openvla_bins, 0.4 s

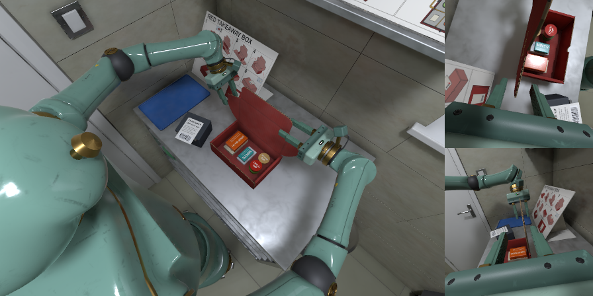R 203 -62 640, -68 -56 47, 72 -65 27, 45. L 30 -197 810, 35 67 66, -71 65 -28, 45. Base. Camera 1670, -4 -46 -89

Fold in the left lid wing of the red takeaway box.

128 128 128 128 128 128 0 128 128 128 128 128 128 1 128 128 128
